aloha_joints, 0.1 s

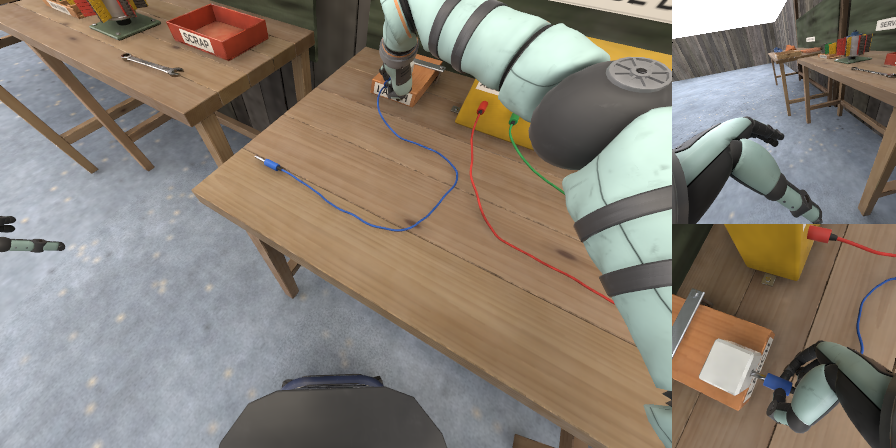R joints 113 33 -83 41 -123 89 -24, 802 -136 57, 78 24 -57, -40 -51 -76, 3, tips 14 27 90, 16 48 91, 6 38 54. L joints -65 86 74 144 62 -75 157, 427 431 51, 54 -21 -81, -39 -92 -3, 81, tips 13 10 103, 18 -89 104, 3 -89 105. Torso joints 100. Base. Camera 249 -1 357, 52 -3 -85, -3 -100 1
[-1.132, 1.498, 1.294, 2.520, 1.077, -1.311, 2.732, 1.00, 0.013, 0.010, 0.103, 0.018, -0.089, 0.104, 0.003, -0.089, 0.105, 1.980, 0.571, -1.452, 0.708, -2.153, 1.549, -0.422, 0.04, 0.014, 0.027, 0.090, 0.016, 0.048, 0.091, 0.006, 0.038, 0.054, 0.100, 0.000, 0.000, 0.000]

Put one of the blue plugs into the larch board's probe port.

[-1.132, 1.502, 1.294, 2.519, 1.078, -1.313, 2.735, 1.00, 0.013, 0.010, 0.103, 0.018, -0.089, 0.104, 0.003, -0.089, 0.105, 1.980, 0.534, -1.448, 0.613, -2.140, 1.538, -0.475, 0.00, 0.019, 0.055, 0.070, 0.022, 0.022, 0.067, 0.006, 0.038, 0.053, 0.100, 0.000, 0.000, 0.000]
